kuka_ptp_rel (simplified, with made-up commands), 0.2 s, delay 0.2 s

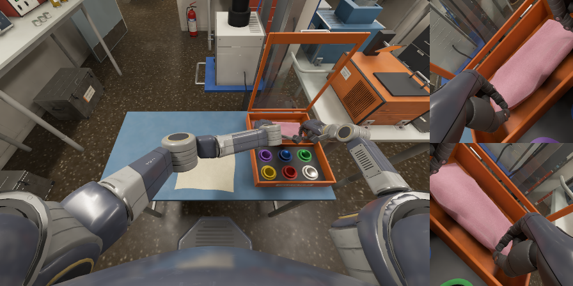R joints 80 56 -89 74 73 -41 -27, 530 -420 39, 10 0 -99, 96 24 10, 0, tips 16 39 122, 17 53 123, 6 45 63, -10 43 56, -22 42 51. L joints -31 60 -71 40 15 -59 70, 530 -231 39, 10 0 -99, -97 24 -10, 0, tips 15 -39 123, 17 -52 124, 6 -46 63, -10 -43 56, -22 -41 51. Torso joints 619. Base. Head 0 58. Camera 103 -3 666, 53 0 -85, 0 -100 0

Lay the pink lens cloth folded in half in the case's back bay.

R: PTP_REL {A1 0.00, A2 0.02, A3 -0.12, A4 -0.02, A5 0.03, A6 0.11, A7 0.02}
L: PTP_REL {A1 0.50, A2 -0.27, A3 -0.11, A4 0.65, A5 -0.21, A6 -0.14, A7 0.05}
L: GRIP(0.2)
